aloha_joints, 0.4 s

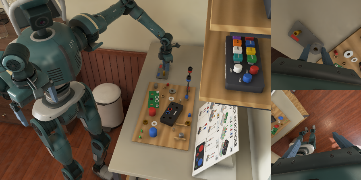R joints -8 131 41 110 -41 98 -137, 321 -265 534, 0 0 -100, 0 -100 0, 110. L joints 82 96 -121 85 -85 51 -141, 253 616 71, -1 0 -100, 80 -60 -1, 38. Torso joints 501. Base. Camera 931 -518 1152, -46 55 -69, 80 59 -6
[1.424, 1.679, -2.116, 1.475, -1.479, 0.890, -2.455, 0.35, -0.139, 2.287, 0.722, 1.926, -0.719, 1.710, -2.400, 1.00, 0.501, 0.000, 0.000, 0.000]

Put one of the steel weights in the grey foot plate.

[1.413, 1.693, -2.114, 1.511, -1.503, 0.879, -2.426, 0.26, -0.140, 2.287, 0.722, 1.925, -0.719, 1.709, -2.400, 1.00, 0.501, 0.000, 0.000, 0.000]
